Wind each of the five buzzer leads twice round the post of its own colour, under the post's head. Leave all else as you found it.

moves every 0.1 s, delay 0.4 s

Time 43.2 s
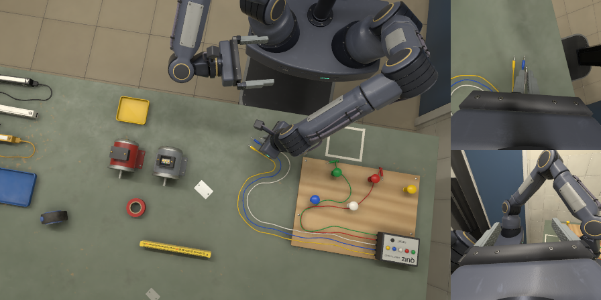C581 R531727348599507510511495401110e494676402 L534794305473595517555500583006e607695327

L525507452501483504500
L526509453501484504500
L527509454500484504500
L528506454500484504500
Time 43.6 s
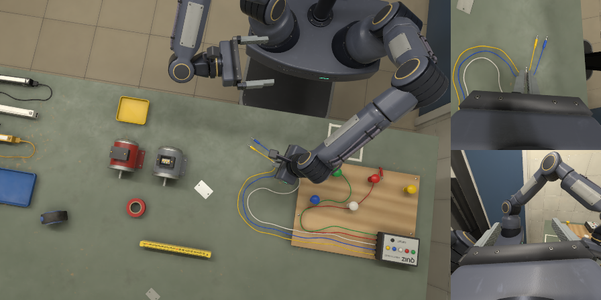C581 R532727348599507510511495401110e494676402 L544790281467593513537500593006e614700321

L529501455500484504500
L534499461500483504500
L539499469499483504500
L546502479499484504500e530499500
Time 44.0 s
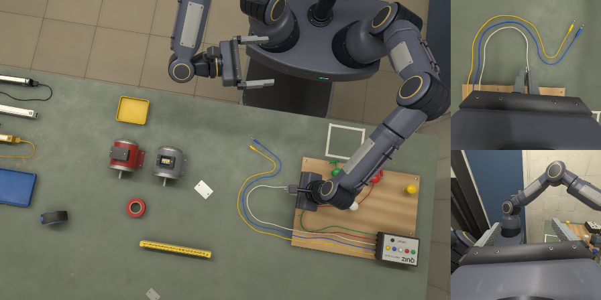C581 R532727348599507510511495401110e494676402 L554794263460591507516500599006e619705316

L550505487499484503500e534496503
L554507490499484503500
L554508492499484504500
L555506493499484503500
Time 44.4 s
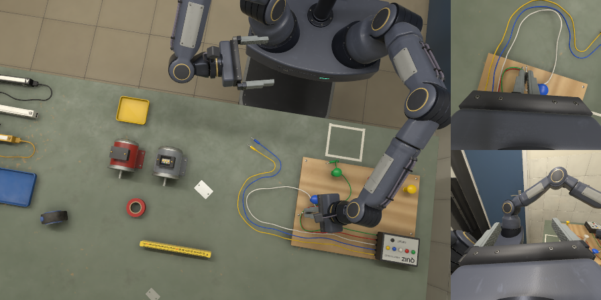C581 R532727348599507510511495401110e494676402 L569794246454589496491500600006e626709313

L552502495499484503500
L547499505498484502500
L540499517498484502500
L528499528499484501500
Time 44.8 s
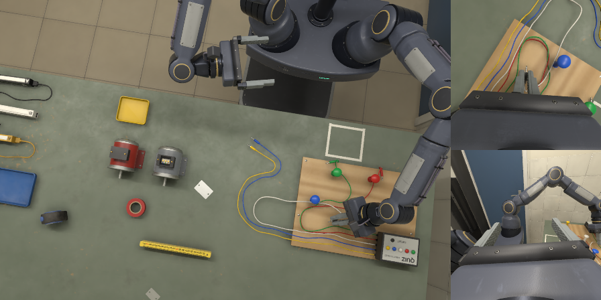C581 R532727348599507510511495401110e494676402 L591797240452586484467500595006e641708315

L517500536500484501500
L502499540501487500500
L489499540501491499500
L474499532501496499500
